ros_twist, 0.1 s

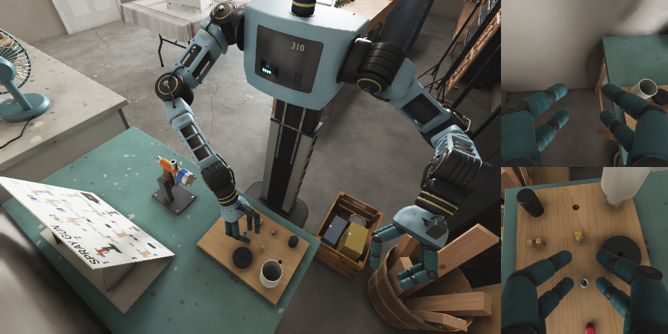R 447 116 866, 7 56 -82, 99 -14 -1, 26, tips 19 -22 131, 19 21 131, -19 21 131, -19 -21 131. L 442 441 1091, 70 -6 -71, -9 -100 0, 39, tips 19 28 131, 19 -27 131, -19 -27 131, -19 27 131. Base. Camera 732 281 1559, -56 -34 -75, -56 83 4

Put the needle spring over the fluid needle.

right_twist: {linear: {x: -0.001, y: -0.001, z: -0.006}, angular: {x: 0.00, y: 0.00, z: 0.00}}
right_gripper: {position: 0.027}
right_thumb: {thumb_x: 0.000, thumb_y: 0.000, thumb_z: 0.000}
right_index: {index_x: 0.000, index_y: 0.000, index_z: 0.000}
right_middle: {middle_x: 0.000, middle_y: 0.000, middle_z: 0.000}
right_ring: {ring_x: 0.000, ring_y: 0.000, ring_z: 0.000}
left_twist: {linear: {x: 0.000, y: 0.000, z: 0.000}, angular: {x: 0.00, y: 0.00, z: 0.00}}
left_gripper: {position: 0.039}
left_thumb: {thumb_x: 0.000, thumb_y: 0.000, thumb_z: 0.000}
left_index: {index_x: 0.000, index_y: 0.000, index_z: 0.000}
left_middle: {middle_x: 0.000, middle_y: 0.000, middle_z: 0.000}
left_ring: {ring_x: 0.000, ring_y: 0.000, ring_z: 0.000}
cmd_vel: {linear: {x: 0.000, y: 0.000}, angular: {z: 0.00}}
